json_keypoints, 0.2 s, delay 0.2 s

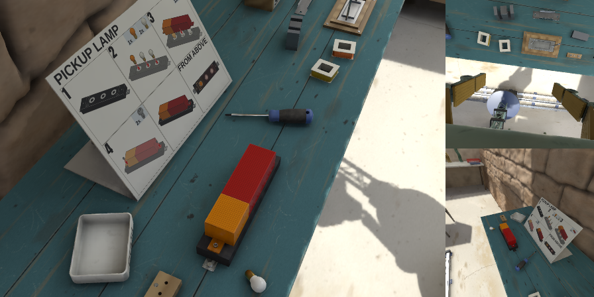R 666 -154 244, 0 0 -100, 0 -100 0, 176. Camera 623 1045 801, 28 -60 -75, -90 -43 0
{"arm": {"points": [666.3, -154.0, 364.4, 666.3, -56.1, 244.3, 666.3, -252.0, 244.4]}}

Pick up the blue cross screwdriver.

{"arm": {"points": [672.7, -146.8, 361.1, 676.6, -63.0, 245.2, 665.7, -218.4, 237.4]}}
